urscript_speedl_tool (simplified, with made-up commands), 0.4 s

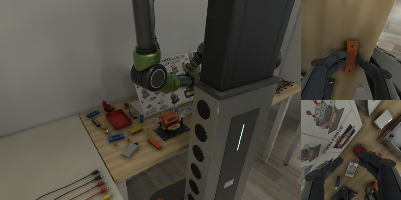R 235 531 1077, 5 100 2, 97 -4 -25, 34, tips 0 -26 146, 12 25 147, -12 25 147. L 268 623 825, 0 100 0, 65 1 -76, 18, tips 0 18 146, 12 -17 147, -12 -17 147. Base. Camera 1421, -1 50 87, 100 3 0

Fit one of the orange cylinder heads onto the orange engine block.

right: speedl(in_tool([0.000, 0.000, 0.000, 0.00, 0.00, 0.00]), a=5)
right: rq_move(187)
right: set_thumb([0.000, 0.000, 0.000])
right: set_index([0.000, 0.000, 0.000])
right: set_middle([0.000, 0.000, 0.000])
left: speedl(in_tool([0.001, -0.001, -0.034, 0.00, 0.00, 0.00]), a=5)
left: rq_move(253)
left: set_thumb([0.000, -0.054, -0.030])
left: set_index([0.000, 0.046, -0.021])
left: set_middle([0.000, 0.047, -0.021])
set_base([0.000, 0.000, 0.000])
